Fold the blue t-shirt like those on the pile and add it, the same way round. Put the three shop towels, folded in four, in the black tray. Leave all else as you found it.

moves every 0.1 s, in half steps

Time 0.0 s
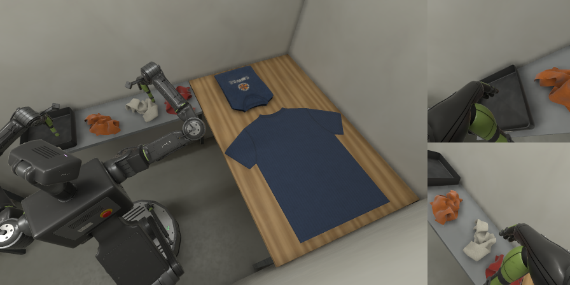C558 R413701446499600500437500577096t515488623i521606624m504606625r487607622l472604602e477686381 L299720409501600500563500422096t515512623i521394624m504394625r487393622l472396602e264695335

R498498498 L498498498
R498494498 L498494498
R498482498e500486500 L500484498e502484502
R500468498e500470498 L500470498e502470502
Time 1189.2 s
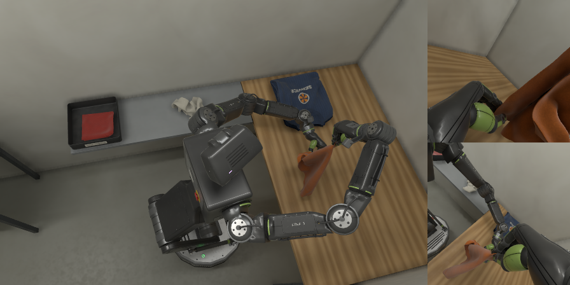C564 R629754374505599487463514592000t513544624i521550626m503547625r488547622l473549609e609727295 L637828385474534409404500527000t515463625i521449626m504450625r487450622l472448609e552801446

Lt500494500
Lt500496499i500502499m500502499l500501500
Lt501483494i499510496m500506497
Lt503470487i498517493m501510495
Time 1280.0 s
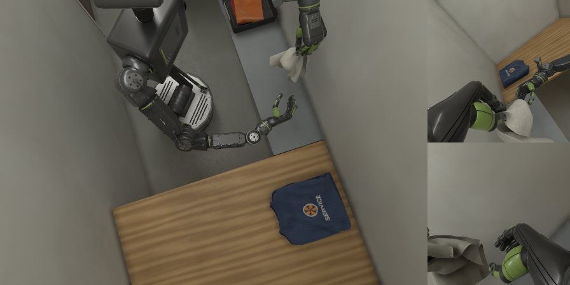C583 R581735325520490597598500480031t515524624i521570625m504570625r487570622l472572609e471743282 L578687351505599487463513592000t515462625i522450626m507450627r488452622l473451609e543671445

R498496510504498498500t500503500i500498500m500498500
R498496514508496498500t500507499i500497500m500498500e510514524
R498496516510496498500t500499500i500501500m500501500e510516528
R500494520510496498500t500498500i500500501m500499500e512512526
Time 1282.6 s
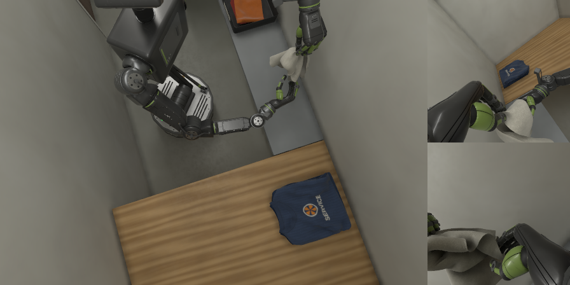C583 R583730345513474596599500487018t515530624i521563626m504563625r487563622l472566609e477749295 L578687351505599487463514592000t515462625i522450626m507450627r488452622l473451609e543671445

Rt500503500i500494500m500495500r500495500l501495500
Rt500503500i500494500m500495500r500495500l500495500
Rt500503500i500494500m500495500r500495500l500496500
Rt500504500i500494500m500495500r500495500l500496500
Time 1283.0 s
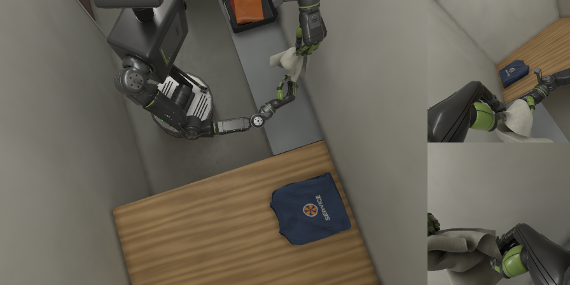C583 R583730345513474596599500487007t515534624i521555626m504557625r487557622l472560609e477749295 L578687351505599487463514592000t515462625i522450626m507450627r488452622l473451609e543671445

Ri500494499m500495500r500495500l500496500
Rt500504500i500493499m500495500r500494500l500496500
Rt500504500i500495499m500495500r500494500l500496500
Rt500505500i500495499m500495500r500494500l500495500
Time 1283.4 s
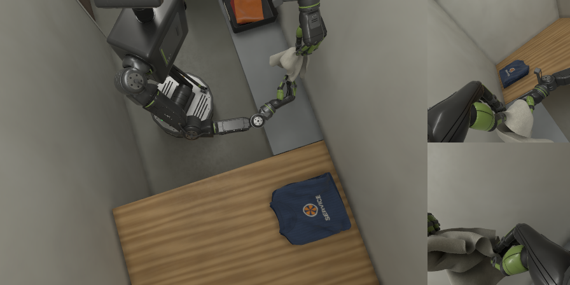C583 R583730345513474596599500487000t515536625i521551626m504551626r487550622l472555609e477749295 L578687351505599487463514592000t515462625i522450626m507450627r488452622l473451609e543671445

Rt500506500m500495500l500495500
Rt500504499i500497499m500498499l500495500
Rt501518494i499490496m500495497
Rt503531486i497483492m501491495
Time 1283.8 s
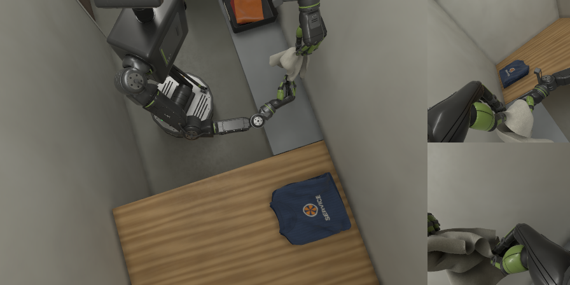C583 R583730345513474596599500487000t515536625i522549625m504548625r487547622l472549609e477749295 L578687351505599487463514592000t515462625i522450626m507450627r488452622l473451609e543671445

Rt505540480i496479489m501489494
Ri496480490
hold
Ri496478489
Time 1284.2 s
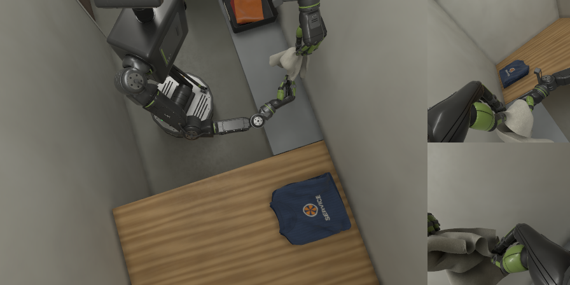C583 R583730345513474596599500487000t515538625i522551626m508547625r487547622l472549609e477749295 L578687351505599487463514592000t515462625i522450626m507450627r488452622l473451609e543671445

hold
hold
hold
hold
hold
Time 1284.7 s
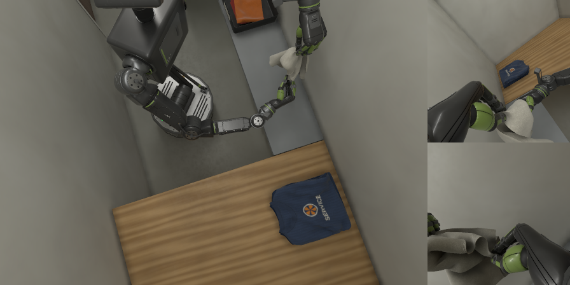C583 R583730345513474596599500487000t515538625i522551626m508548625r487547622l472549609e477749295 L578687351505599487463514592000t515462625i522450626m507450627r488452622l473451609e543671445

hold
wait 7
R494498496
hold
hold
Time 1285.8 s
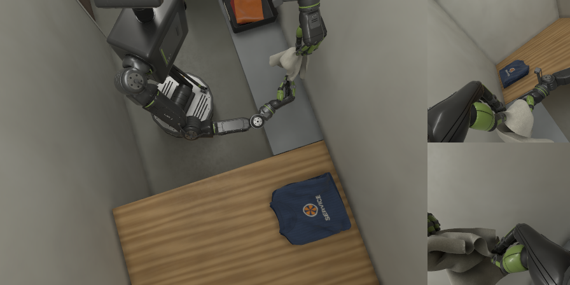C583 R583730344513474596599500487000t515538625i522551626m508548625r487547622l472549609e477749295 L578687351505599487463514592000t515462625i522450626m507450627r488452622l473451609e543671445

hold
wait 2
R494494494496500500500 L498500500500502500500
R490492486490502500500 L498502500502506500500
R486488476484502502500 L498504498502508500500
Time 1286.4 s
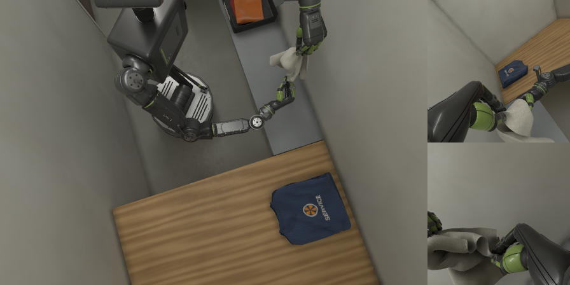C583 R582730343514479597599500486000t515538625i522551626m508548625r487547622l472549609e476748292 L578688351504599488466513593000t515462625i522450626m507450627r488452622l473451609e543671445

R484488472480502502500 L496506498502510500500
R482484468478500502500 L498508498502512500500
R482484468476502504500e490454442 L498506498502512500500
R482482468474502504500 L498506500502512500500
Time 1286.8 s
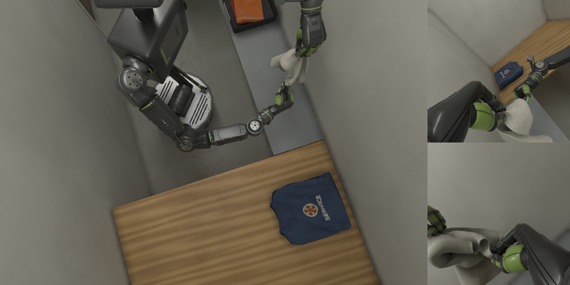C583 R579728336515496599599500485000t515538625i522551626m508547625r487547622l472549609e473741281 L579690351503599489474512596000t515462625i522450626m507450627r488452622l473451609e544673443

R482482470474502504500 L498506500502512500500
R484480474474500504500 L498506500502514500500
R484480476474500504500 L500506500500514498500
R484480480474502504500 L500506500500512500500
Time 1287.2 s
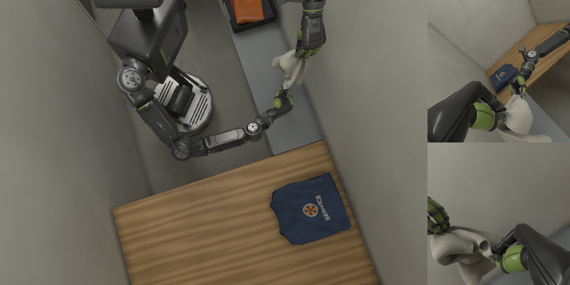C583 R575725330516515598599500484000t515538625i522551626m508547625r487547622l472549609e470730271 L579691350502599489483511598000t515462625i522450626m507450627r488452622l473451609e545675442

R484480482474502504500 L498506500502512500500
R486478484474502504500 L498506500504512500500
R486478484474502504500 L498504500502512500500
R486478484474502504500 L498504500502510500500
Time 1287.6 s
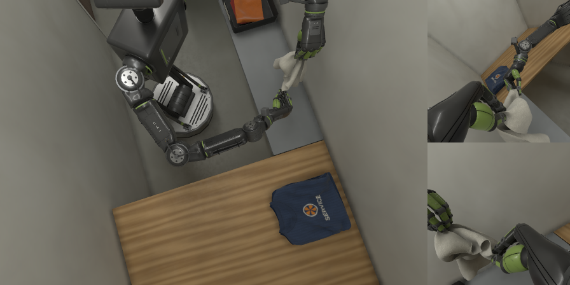C583 R573721326517534593598500482000t515538625i522551626m508547625r487547622l472549609e468718264 L579693350501600491492509599000t515462625i522450626m507450627r488452622l473451609e545676440

R486476486474504506500e494436482 L500506502502510500500
R486476490476504506500e496438486 L498504500502512500500
R488474488476502504500e500442492 L498504500502512500500
R488476490474502504500e500452496 L498504500502512500500
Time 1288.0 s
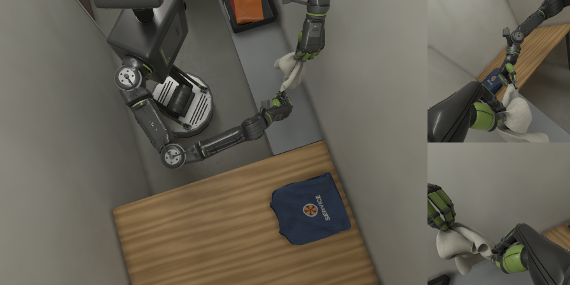C583 R571717323517551584598500480000t515538625i522551626m508547625r487547622l472549609e467705261 L579695350500600492500508600000t515462625i522450626m507450627r488452622l473451609e546677437

R488474490474504504500e502452498 L500502500502510500500
R488476492474504506500e500454500 L498504502502510500500
R488476492474502506500e504452504 L498506502502512500500
R490474494474502506500e504456506 L498504500502512500500
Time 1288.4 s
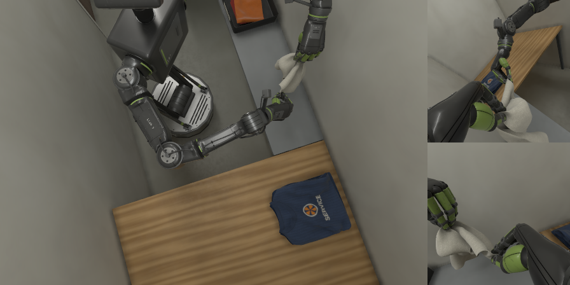C583 R569713320516567573597500478000t515538625i522551626m508547625r487547622l472549609e466694261 L580696350500600494509506599000t515462625i522450626m507450627r488452622l473451609e546678435

R490474494474502504500e506460508 L498502500504512500500
R490474496476504506500 L498502500504510498500
R490478496476504506500 L498504500502510498500
R492478496474504506500 L498504500502510500500
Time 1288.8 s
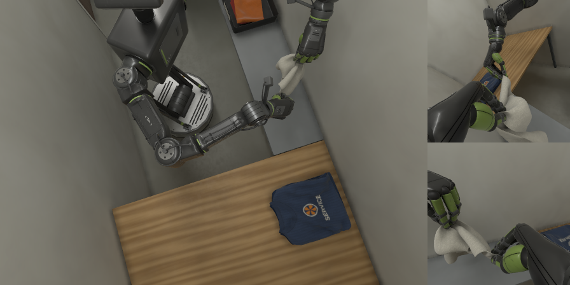C583 R567709318515580559597500475000t515538625i522550626m508547625r487547622l472549609e467685262 L580697350500600496517504598000t515462625i522450626m507450627r488452622l473451609e547678432

R492478496474504508500 L496504502502512500500
R492478496476504508500 L498504500502512498500
R492476498476504506500 L498504500504510498500
R492478498476504506500 L496502500504510500500
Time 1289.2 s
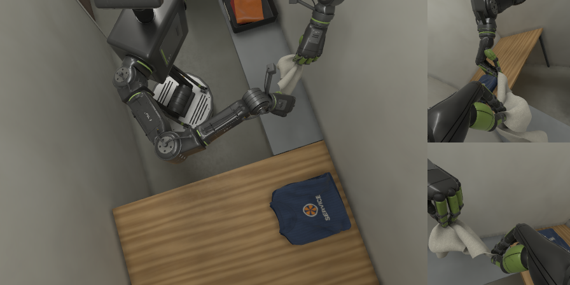C583 R566705316512590543596500472000t515538625i522550626m508547625r487547622l472549609e469677265 L580699350500600498525502597000t515462625i522450626m507450627r488452622l473451609e547678429

R492478498476504506500 L496502500502510500500
R494480500476504506500 L498504500502510498500
R494482500480504506500 L498504500502510498500
R496486500484504506500 L498502502502508500500
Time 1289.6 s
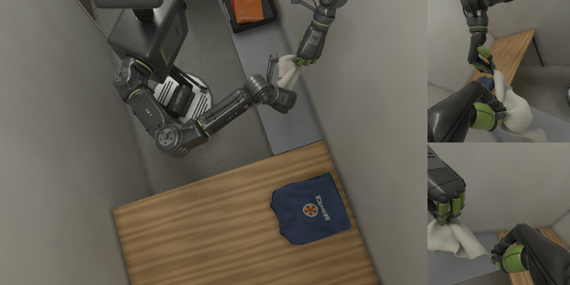C583 R565702315509595529595500469000t515538625i522550626m508547625r487547622l472549609e471671270 L580699350501600499531500595000t515462625i522450626m507450627r488453622l473451609e547678426

R496488500488502504500
R496492500492500502500 L496500500502502500500
hold
hold
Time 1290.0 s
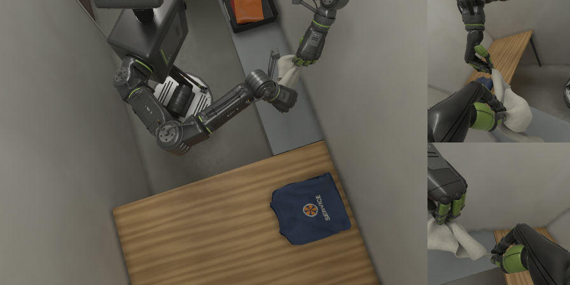C583 R564701315508597523595500469000t515538625i522550626m508547625r487547622l472549609e472668272 L580700349500600501533499594000t515462625i522450626m507450627r488453622l473451609e547678424

hold
hold
hold
R498498504
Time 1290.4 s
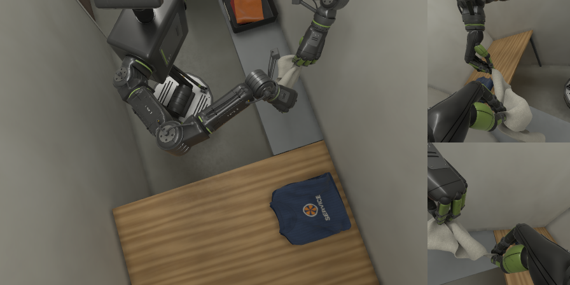C583 R565701315508597523595500469000t515538625i522550626m508547625r487547622l472549609e472668272 L580700349500600501533499594000t515462625i522450626m507450627r488453622l473451609e547678424

hold
hold
R498498502
hold
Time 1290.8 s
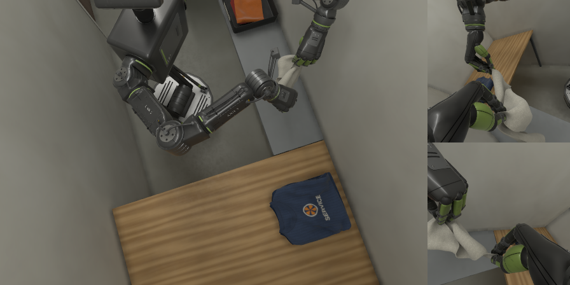C583 R565701315508597523595500469000t515538625i522550626m508547625r487547622l472549609e472668272 L580700349500600501533499594000t515462625i522450626m507450627r488453622l473451609e547678424

hold
hold
hold
hold
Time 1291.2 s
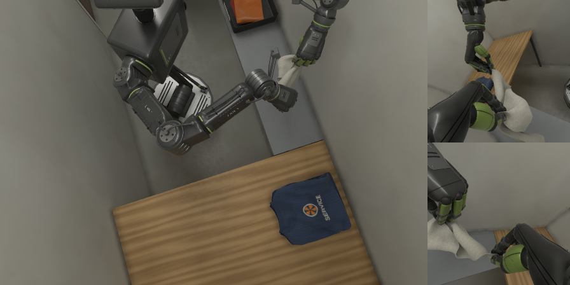C583 R565701315508597523595500469000t515538625i522550626m508547625r487547622l472549609e472668272 L580700349500600501533499594000t515462625i522450626m507450627r488453622l473451609e547678424

hold
hold
hold
hold
hold
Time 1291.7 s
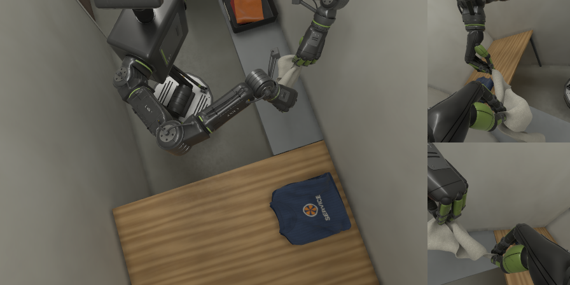C583 R565701315508597523595500469000t515538625i522550626m508547625r487547622l472549609e472668272 L580700349500600501533499594000t515462625i522450626m507450627r488453622l473451609e547678424

hold
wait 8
Lm498511494r500498500l500499500
Lm498493500r501493500l499494500
Ll496488503
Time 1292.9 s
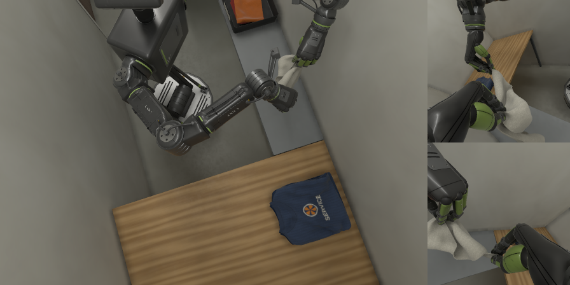C583 R565701315508597523595500469000t515538625i522550626m508547625r487547622l472549609e472668272 L580700349500600501533499594000t514460624i522450626m504444628r488449622l472447609e547678424

Lm501493500r501493500l497488503
Lm500493500r501493500l498487502
Lm500493499r500492501l499487501
Lm500493499r500491501l500486500
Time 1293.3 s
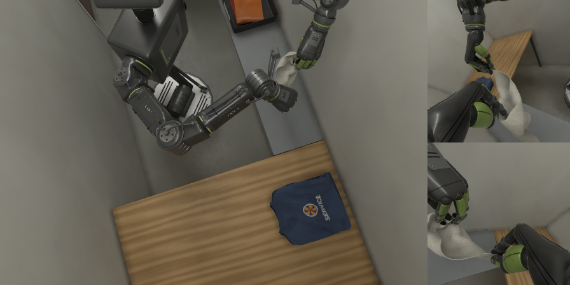C583 R565701315508597523595500469000t515538625i522550626m508547625r487547622l472549609e472668272 L580700349500600501533499594000t510438615i520460622m504431628r489439622l469429612e547678424

Lm500493498r500490501l501486499
Lm500493498r500490501l501486497
Lm500492499r499490500l502486496
Lm500490499r499490500l503491497
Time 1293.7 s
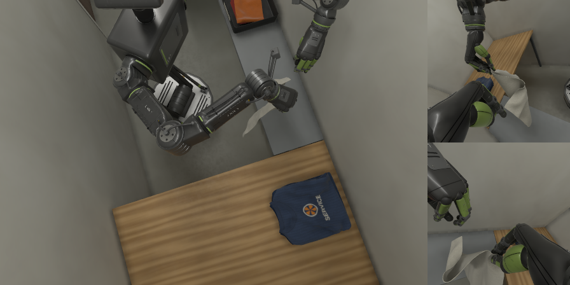C583 R565701315508597523595500469000t515538625i522550626m508547625r487547622l472549609e472668272 L580700349500600501533499594000t510436613i520460622m504422626r488426623l472413610e547678424

Lm500490500r499490500
Lm500490499r500490499
Lm500493499r500490499
Lr500491499
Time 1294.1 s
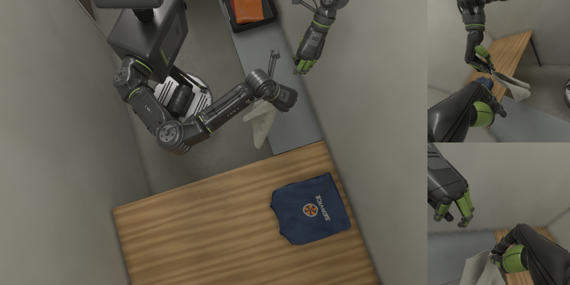C583 R565701315508597523595500469000t515538625i522550626m508547625r487547622l472549609e472668272 L580700349500600501533499594000t511435612i520460622m504411625r488414622l473409608e547678424

hold
hold
hold
hold
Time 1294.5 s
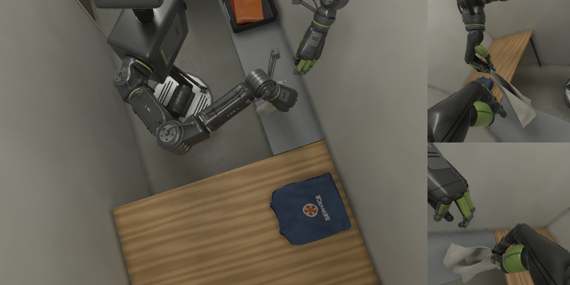C583 R565701315508597523595500469000t515538625i522550626m508547625r487547622l472549609e472668272 L580700349500600501533499594000t511435612i520460622m504410625r488409622l473409608e547678424

hold
hold
hold
hold
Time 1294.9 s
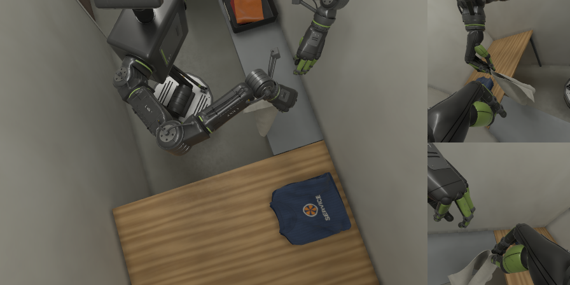C583 R565701315508597523595500469000t515538625i522550626m508547625r487547622l472549609e472668272 L580700349500600501533499594000t511435612i520460622m504410625r488409622l473409608e547678424

hold
hold
hold
hold
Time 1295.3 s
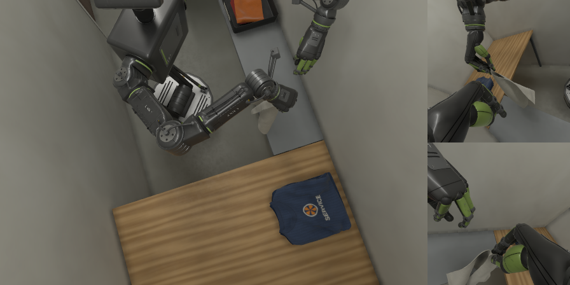C583 R565701315508597523595500469000t515538625i522550626m508547625r487547622l472549609e472668272 L580700349500600501533499594000t511435612i520460622m504410625r488409622l473409608e547678424

hold
hold
hold
hold
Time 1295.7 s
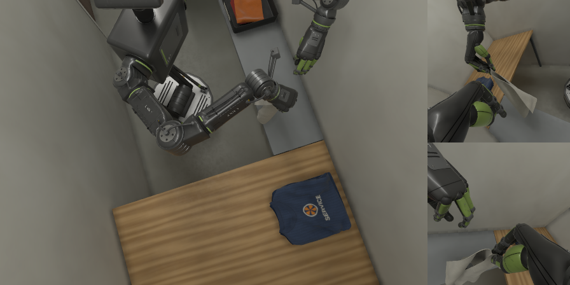C583 R565701315508597523595500469000t515538625i522550626m508547625r487547622l472549609e472668272 L580700349500600501533499594000t511435612i520460622m504410625r488409622l473409608e547678424

hold
hold
hold
hold
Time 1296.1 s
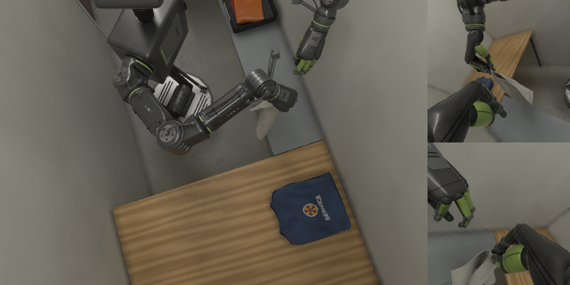C583 R565701315508597523595500469000t515538625i522550626m508547625r487547622l472549609e472668272 L580700349500600501533499594000t511435612i520460622m504410625r488409622l473409608e547678424

hold
hold
hold
hold
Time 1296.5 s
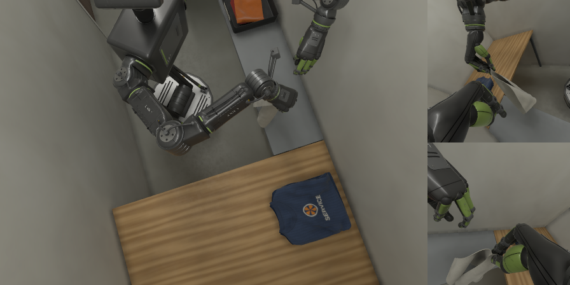C583 R565701315508597523595500469000t515538625i522550626m508547625r487547622l472549609e472668272 L580700349500600501533499594000t511435612i520460622m504410625r488409622l473409608e547678424

hold
hold
hold
hold
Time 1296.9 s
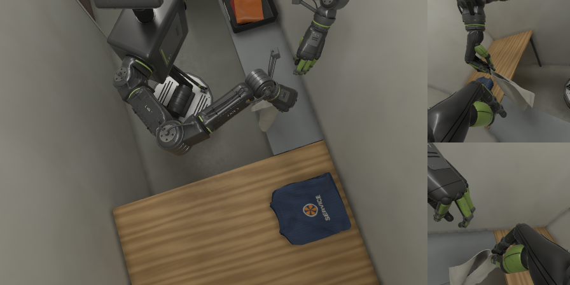C583 R565701315508597523595500469000t515538625i522550626m508547625r487547622l472549609e472668272 L580700349500600501533499594000t511435612i520460622m504410625r488409622l473409608e547678424

hold
hold
hold
hold
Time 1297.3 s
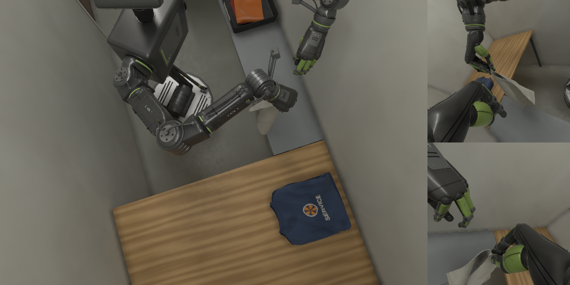C583 R565701315508597523595500469000t515538625i522550626m508547625r487547622l472549609e472668272 L580700349500600501533499594000t511435612i520460622m504410625r488409622l473409608e547678424

hold
hold
hold
hold
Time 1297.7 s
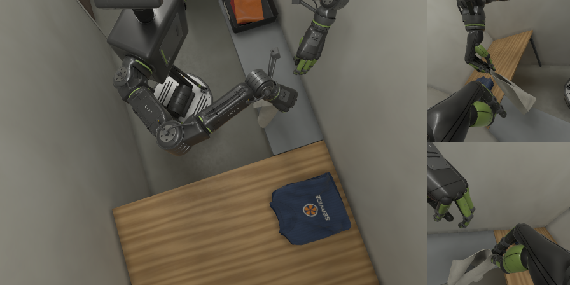C583 R565701315508597523595500469000t515538625i522550626m508547625r487547622l472549609e472668272 L580700349500600501533499594000t511435612i520460622m504410625r488409622l473409608e547678424

hold
hold
hold
hold
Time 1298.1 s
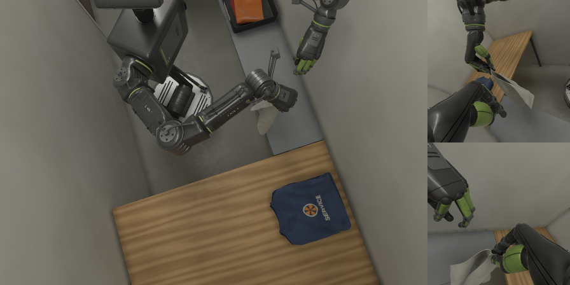C583 R565701315508597523595500469000t515538625i522550626m508547625r487547622l472549609e472668272 L580700349500600501533499594000t511435612i520460622m504410625r488409622l473409608e547678424

hold
hold
hold
hold
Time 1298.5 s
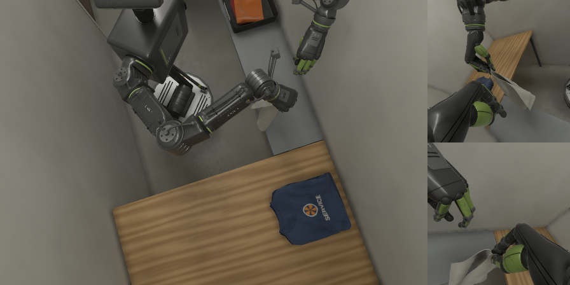C583 R565701315508597523595500469000t515538625i522550626m508547625r487547622l472549609e472668272 L580700349500600501533499594000t511435612i520460622m504410625r488409622l473409608e547678424

hold
hold
hold
hold
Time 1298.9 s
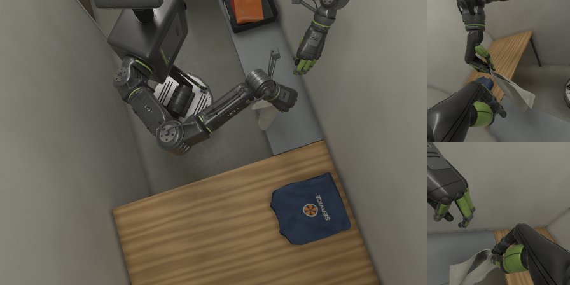C583 R565701315508597523595500469000t515538625i522550626m508547625r487547622l472549609e472668272 L580700349500600501533499594000t511435612i520460622m504410625r488409622l473409608e547678424

hold
hold
hold
hold
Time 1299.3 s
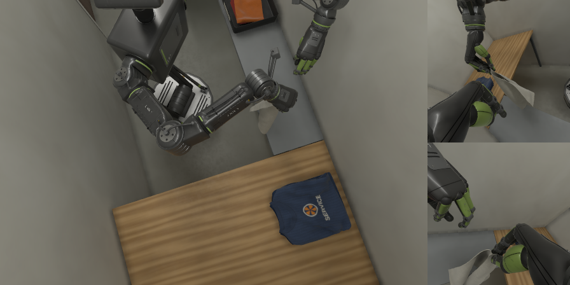C583 R565701315508597523595500469000t515538625i522550626m508547625r487547622l472549609e472668272 L580700349500600501533499594000t511435612i520460622m504410625r488409622l473409608e547678424

hold
hold
hold
hold
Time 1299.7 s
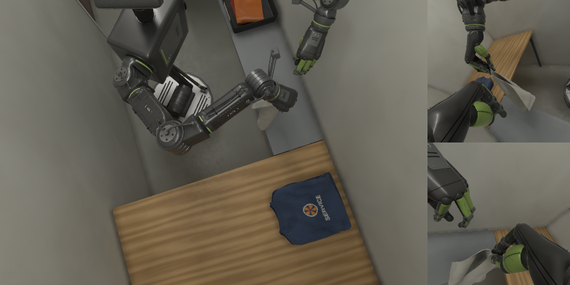C583 R565701315508597523595500469000t515538625i522550626m508547625r487547622l472549609e472668272 L580700349500600501533499594000t511435612i520460622m504410625r488409622l473409608e547678424

hold
hold
hold
hold
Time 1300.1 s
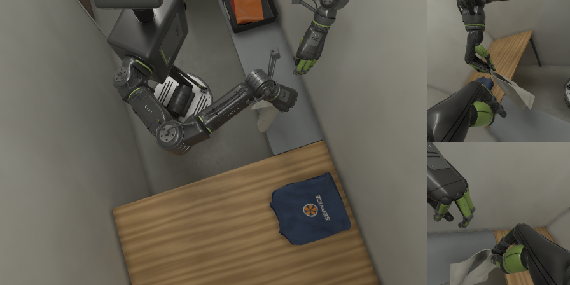C583 R565701315508597523595500469000t515538625i522550626m508547625r487547622l472549609e472668272 L580700349500600501533499594000t511435612i520460622m504410625r488409622l473409608e547678424

hold
hold
hold
hold
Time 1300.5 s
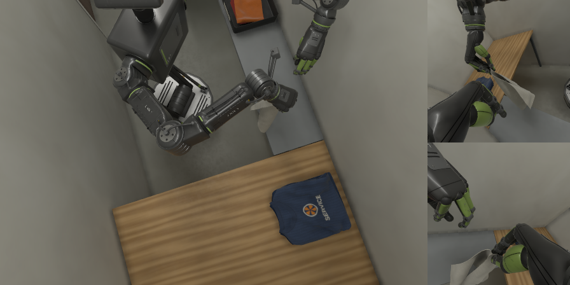C583 R565701315508597523595500469000t515538625i522550626m508547625r487547622l472549609e472668272 L580700349500600501533499594000t511435612i520460622m504410625r488409622l473409608e547678424

hold
hold
hold
hold
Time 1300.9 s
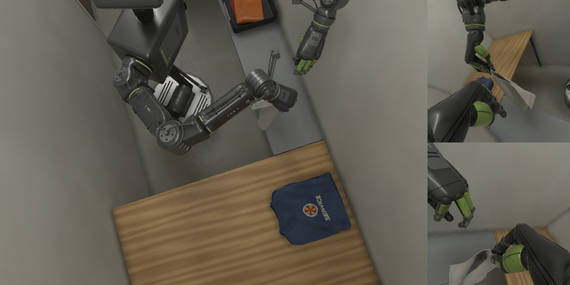C583 R565701315508597523595500469000t515538625i522550626m508547625r487547622l472549609e472668272 L580700349500600501533499594000t511435612i520460622m504410625r488409622l473409608e547678424

hold
hold
hold
hold
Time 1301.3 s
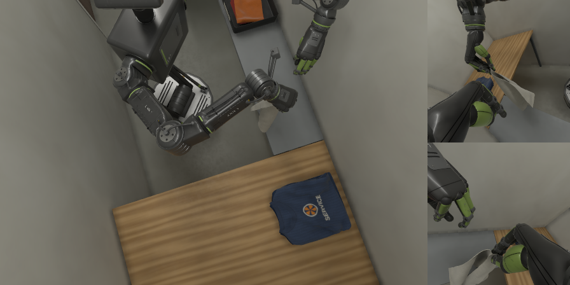C583 R565701315508597523595500469000t515538625i522550626m508547625r487547622l472549609e472668272 L580700349500600501533499594000t511435612i520460622m504410625r488409622l473409608e547678424

hold
hold
hold
hold
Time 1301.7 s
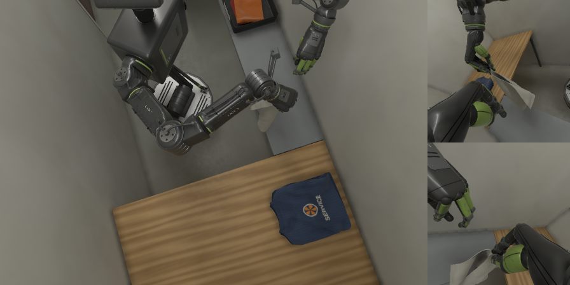C583 R565701315508597523595500469000t515538625i522550626m508547625r487547622l472549609e472668272 L580700349500600501533499594000t511435612i520460622m504410625r488409622l473409608e547678424

hold
hold
hold
hold
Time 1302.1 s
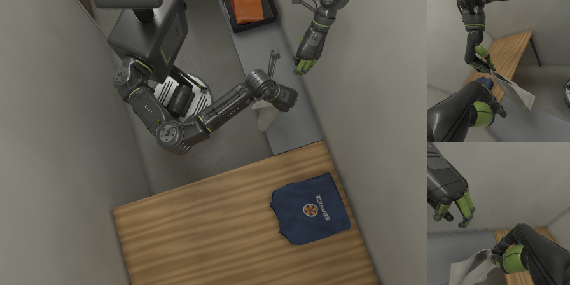C583 R565701315508597523595500469000t515538625i522550626m508547625r487547622l472549609e472668272 L580700349500600501533499594000t511435612i520460622m504410625r488409622l473409608e547678424

hold
hold
hold
hold
